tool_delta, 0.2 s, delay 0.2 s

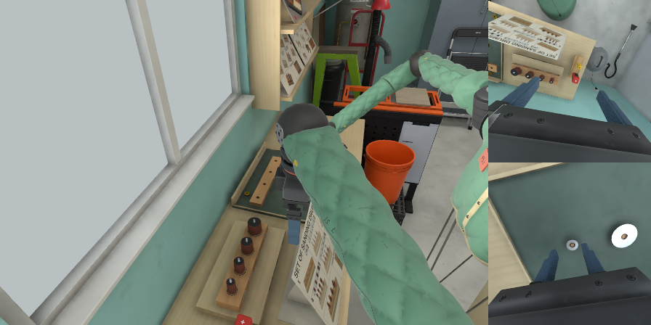R 366 1002 1310, 0 100 0, -31 0 -95, 45. L 81 474 449, 0 100 0, -26 0 -97, 110. Base. Camera 1058, -4 59 81, 100 6 0

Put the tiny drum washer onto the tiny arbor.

R500502500500500500500 L500500500 B500500500
